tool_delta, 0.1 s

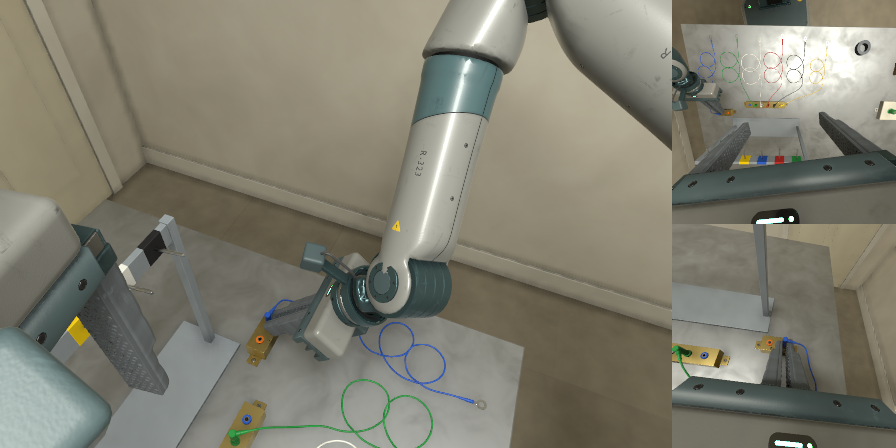R -73 583 346, -61 75 26, 39 0 92, 7. L -130 274 56, 0 100 0, -23 0 -97, 128. Camera 621, 2 73 68, 100 -2 0

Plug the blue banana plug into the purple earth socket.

R501499499500498500493 L500500500500500500500
